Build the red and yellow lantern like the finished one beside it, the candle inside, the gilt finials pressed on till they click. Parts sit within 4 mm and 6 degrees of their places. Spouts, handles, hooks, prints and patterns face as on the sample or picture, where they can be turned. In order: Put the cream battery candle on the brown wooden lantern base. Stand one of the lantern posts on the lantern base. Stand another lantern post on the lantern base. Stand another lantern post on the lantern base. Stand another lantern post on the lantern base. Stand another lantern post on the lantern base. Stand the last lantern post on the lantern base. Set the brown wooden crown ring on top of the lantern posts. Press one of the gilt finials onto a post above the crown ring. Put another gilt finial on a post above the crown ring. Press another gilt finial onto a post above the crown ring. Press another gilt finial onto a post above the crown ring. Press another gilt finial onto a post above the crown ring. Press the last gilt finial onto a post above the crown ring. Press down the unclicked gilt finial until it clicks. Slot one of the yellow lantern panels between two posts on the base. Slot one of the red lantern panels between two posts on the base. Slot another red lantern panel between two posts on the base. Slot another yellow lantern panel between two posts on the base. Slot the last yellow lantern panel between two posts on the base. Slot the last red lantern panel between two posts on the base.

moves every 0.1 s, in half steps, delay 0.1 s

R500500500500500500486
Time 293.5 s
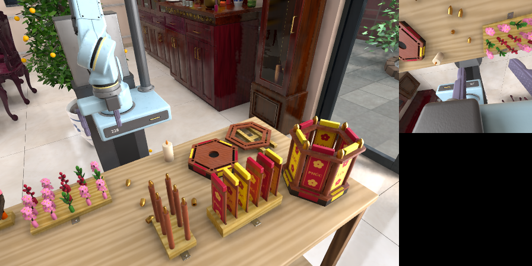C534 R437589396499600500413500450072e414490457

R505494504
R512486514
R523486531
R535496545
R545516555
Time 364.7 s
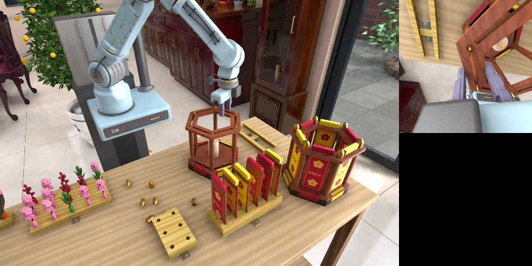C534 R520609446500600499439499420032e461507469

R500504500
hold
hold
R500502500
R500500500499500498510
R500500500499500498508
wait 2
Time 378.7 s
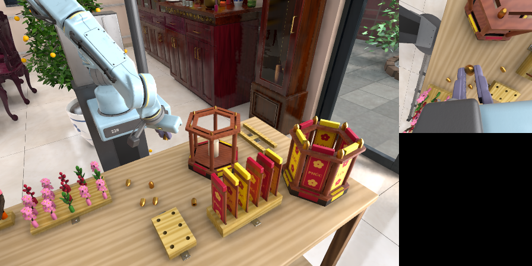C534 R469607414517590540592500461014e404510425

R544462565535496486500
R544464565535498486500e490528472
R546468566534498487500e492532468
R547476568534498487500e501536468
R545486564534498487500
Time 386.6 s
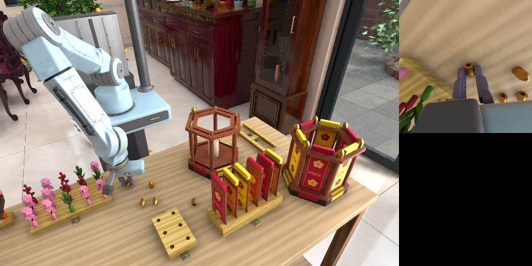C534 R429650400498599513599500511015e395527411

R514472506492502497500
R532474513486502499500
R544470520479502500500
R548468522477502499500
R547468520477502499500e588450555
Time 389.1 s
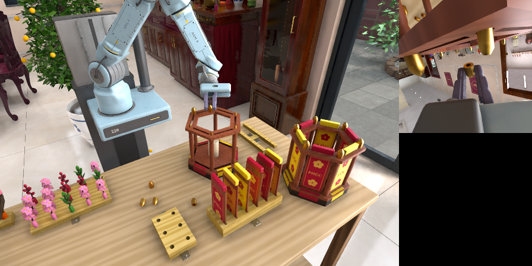C534 R507597431494534406600501494015e467510476

R579506517467504502500
R569508515471502502500e563566539
R551508511480502501500e544550524
R530506505488502502500
R513504502494500501500
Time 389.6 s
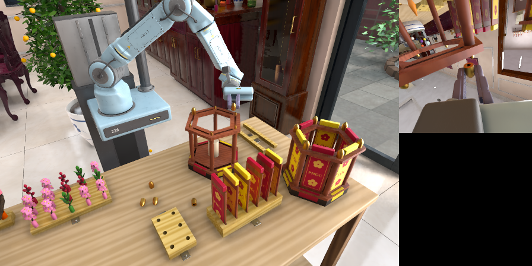C534 R523599435490513401600500490015e482525485

hold
R499498498
hold
hold
R500502500
R501506502
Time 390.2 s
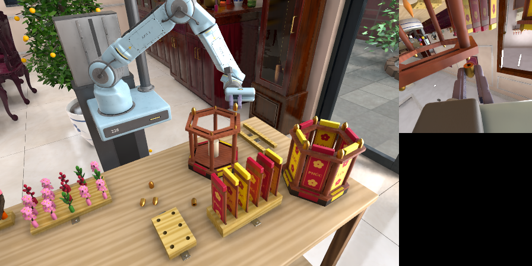C534 R524599435491512401600500491015e483525485

R502512504502500499500
R501514502
R500514500
R500516500
R500518500
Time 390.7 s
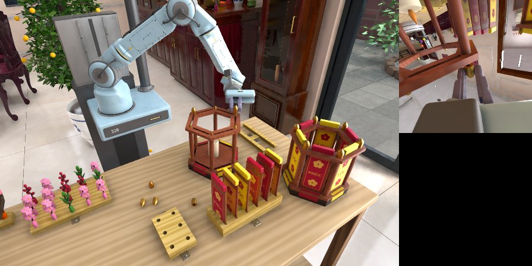C534 R524602435491513401600500491015e484528485

R500518500
R500518500
R500520500
hold
R500520500
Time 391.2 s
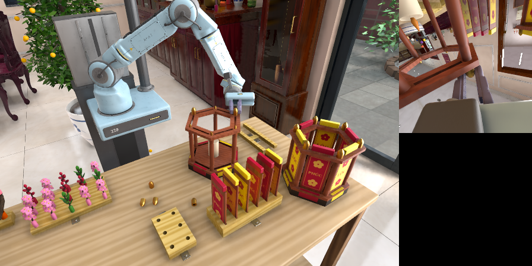C534 R524604435491511401600498491015e485530486

hold
hold
R500524500
R500526500
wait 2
R500528500
R500532500
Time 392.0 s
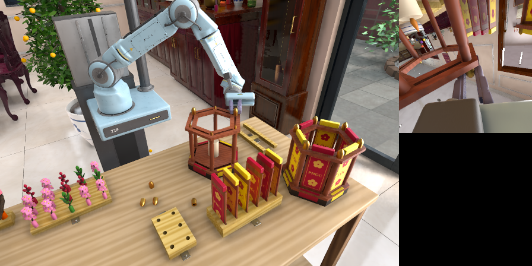C534 R524604435491510401600497491015e486530486

hold
hold
hold
R500516500
R498506501507500505510
R498504501506500503508
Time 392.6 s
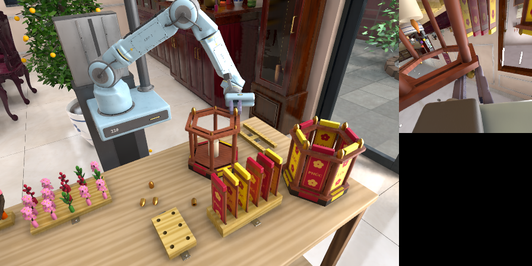C534 R524604435491511401600498491015e485530486

R500504500504500503500
R499498498
hold
R497496499
R496488500
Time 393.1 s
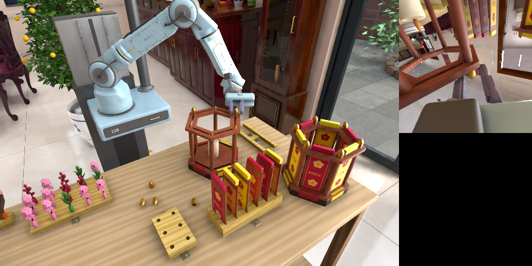C534 R524604435491512401600500491023e485529486

R496466500
R496448497502500499507
R489460483506498499500
R477484465513496500500e466464457
R465498442522496500500
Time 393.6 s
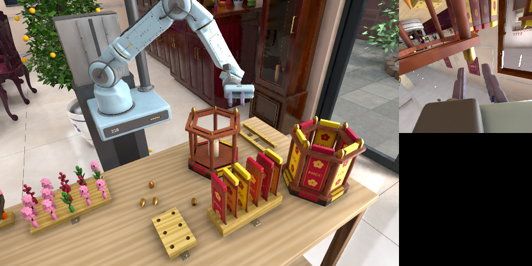C534 R522596433492516402600500492030e478520482

R455502427529494498500
R448508419532494497500
R446514415535494497500
R446518415535492497500
R446522415536492499500
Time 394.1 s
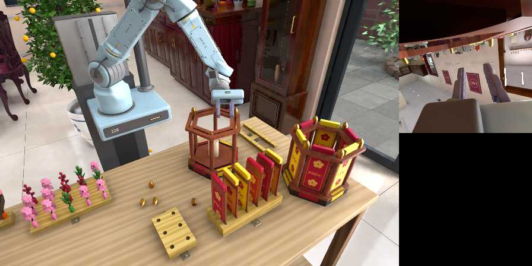C534 R509598412497543410600500497030e460509462

R449530416534492500500
R453536421534492500500e440498430
R453546423534494500500e443508426
R454554425534494500500
R462568436534492500500
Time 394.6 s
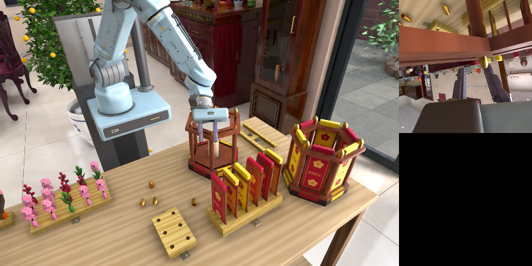C534 R495608390502570428600500503030e445509443

R467578445535492502500
R470590460535492502500
R474594473533492503500
R478590484529494503500
R482580491526494502500
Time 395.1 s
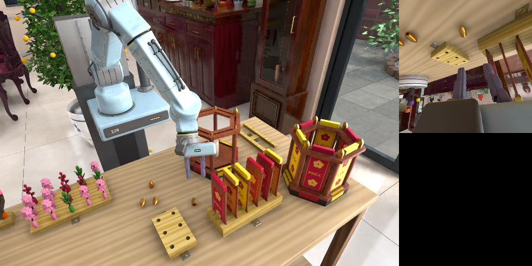C534 R486631378504589454599501511030e439523423

R489556497519496501500
R496534500512498501500
R501518502
R500506500
hold
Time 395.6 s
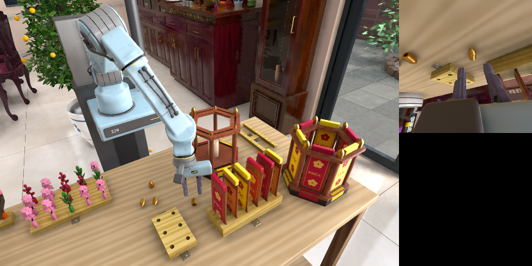C534 R485642378505594466599500513030e437530417

hold
R503518501500502500500
R505538502500506500493e514528488
R505542502500506500500
R503532501500504500500
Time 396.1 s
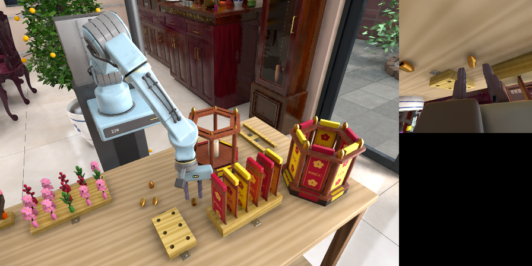C534 R485648378504594466599500510023e439535415

R505520502
R507510501
hold
hold
R500500500500502500476
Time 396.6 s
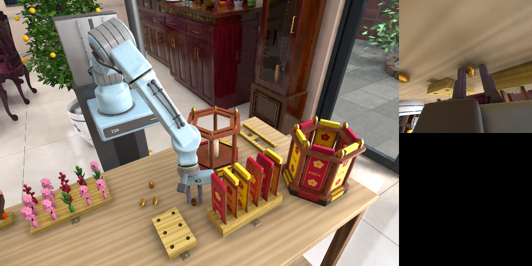C534 R486651378503594466600500510023e441537415

hold
hold
hold
hold
hold
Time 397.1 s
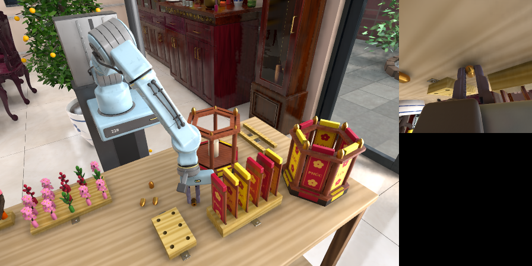C534 R486651378503594466600500509015e441537415

R500498500
R500484500
R500472500503500501500
R499470503507500501500
R500474504516502501500
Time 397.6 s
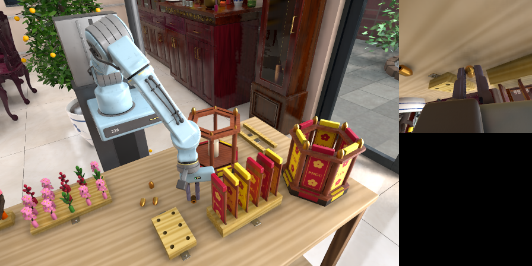C534 R486646378503595468600500509015e438534415

R501466506526504502500
R503458510531504504500
R505454513535502502500
R507454514537502501500
R507452514537504501500
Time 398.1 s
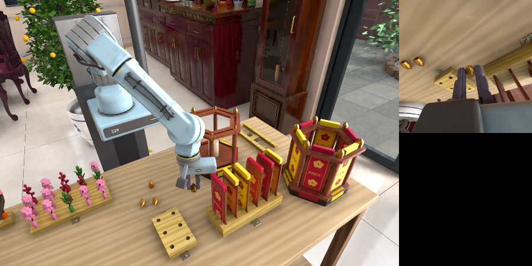C534 R487635381500600496600500506015e428535410

R508452516537504501500
R507450517538504503500
R507452517538504503500
R509452518537504501500
R509452518534504500500
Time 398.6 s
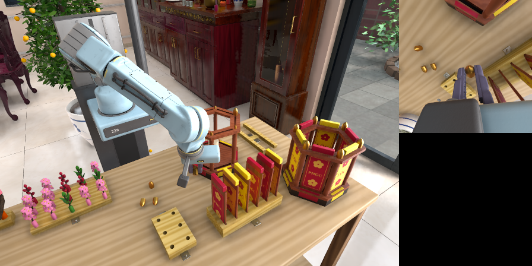C534 R490621386499595530600500502015e426539408

R510452519535504502500
R511450521537504501500
R512450523536504499500
R513452525536504499500
R517456527536504499500
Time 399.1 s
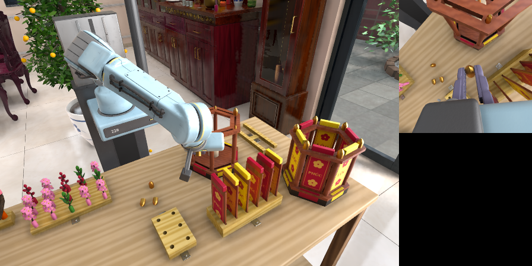C534 R493608392501580560600500498015e428543406

R518456529536504499500
R517460532536504499500
R520466534536504499500
R523474540538504498500e504536486
R524484542536504499500e498546483
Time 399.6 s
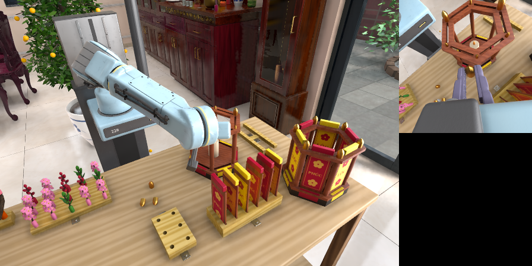C534 R498597401505555583600500494015e431550405

R520498534531504499500
R518510529528504497500
R510514519521502498500
R504514507513502500500
R501508502
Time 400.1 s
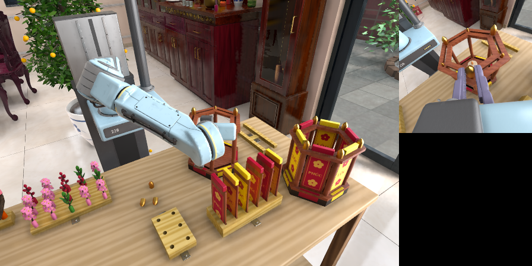C534 R502599408508535593600501492015e432560402

hold
hold
R500506500
R500512500499500498500
R500514500
R500512500
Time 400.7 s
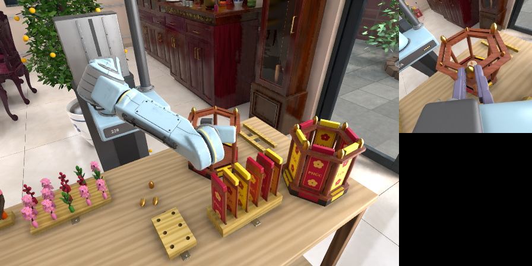C534 R502601408508535593600500491015e431561401

R500514500
R500518500
R498528501
R498532501
R499534498
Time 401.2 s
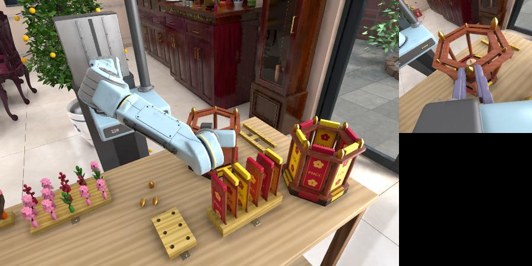C534 R502604408509533594600499491015e431564401

R499534498
hold
hold
R500518500
R500506500491498505510
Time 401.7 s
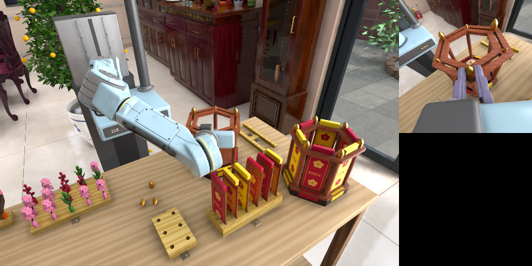C534 R502604408509532594600498491015e431564401

R500504500493498504508
hold
hold
R498498501
R497494499
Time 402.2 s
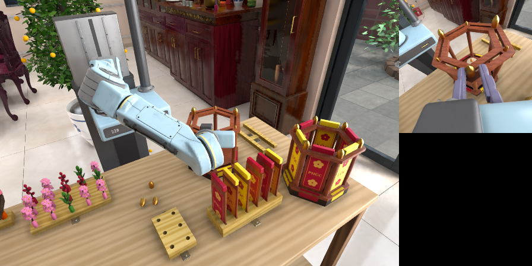C534 R502605408507535593600500492023e431563401

R496486500
R496466500
R495450498498500501507
R484466486494500501500e483482498
R469496471489498501500e474498493
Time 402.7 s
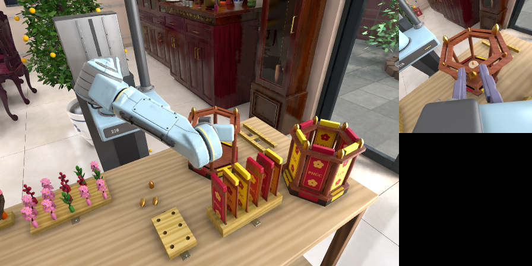C534 R500597408507536593600500492029e429558401

R452520453480498501500e469498492
R440530446474496502500e467492493
R430540440470494502500
R427550439469494501500
R426556442467496502500
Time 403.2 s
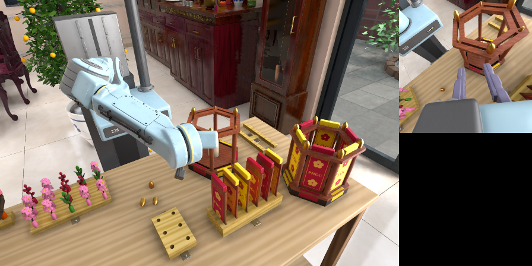C534 R485604394504556583600500495030e419556399

R428562450467496502500
R432572461469494501500
R434580469469494501500
R436580482469496501500e440502493
R435580489467496502500
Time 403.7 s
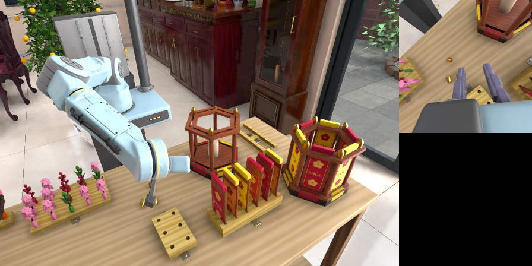C534 R466623382500578563600500500030e405554398

R444574489470496500500
R459562486475496500500
R474550489481496499500
R487534493488498499500
R496518497
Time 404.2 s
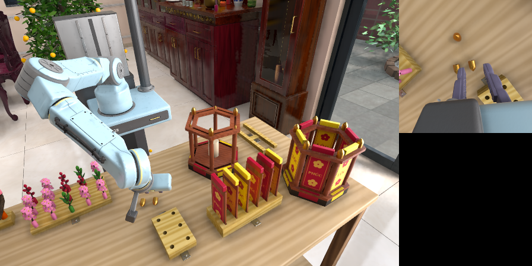C534 R454640380498590544600500504030e396555398

hold
hold
hold
R503518501
R504538500500500500493
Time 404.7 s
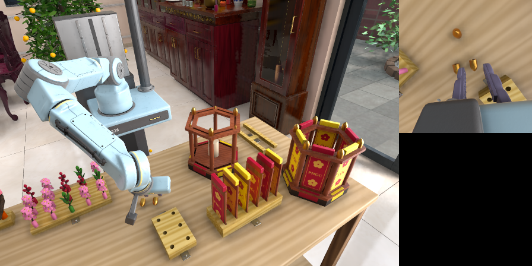C534 R454643379498590543600500504030e396557397

R504542500
R503532501
R504520500
R506510499
hold
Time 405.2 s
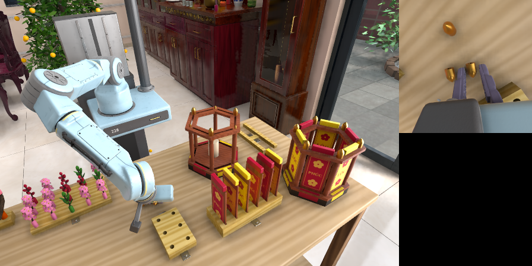C534 R456651379498590543600500504023e398562396

hold
R500500500500500500476
hold
hold
hold
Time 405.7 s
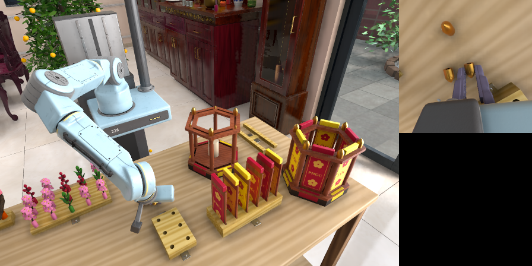C534 R456651379498590543600500504016e398562396

hold
hold
R500498500
R500486500
R500470500497500499500e491480505
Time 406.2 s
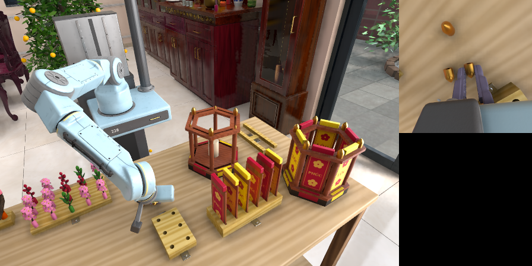C534 R456650379498590543600500504015e398561396

R504460503491504500500e486468507
R508454507484506499500
R518442517475508500500
R529432525469510501500
R534430534467512502500
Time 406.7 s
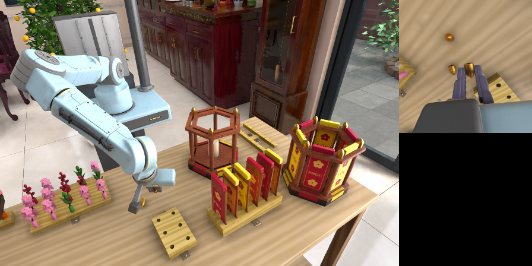C534 R460635383500597525600500497015e396545401

R538430539465512503500
R540432542465512503500e531412549
R542434546465514503500e538416555
R540438547466514504500e550418560
R542442550465512507500e560424566
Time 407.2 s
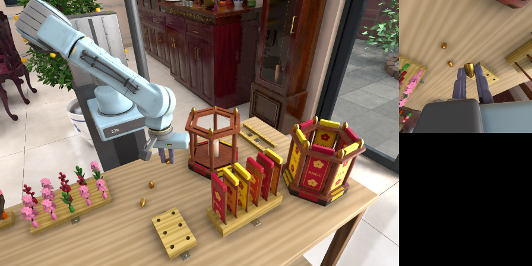C534 R470617395499600492599500485015e405520416

R543446552465512507500e566434569
R544446554465514507500e568440573
R543448556466514509500e569452570
R546452562464512510500e573462570
R547458563464512510500e576474566
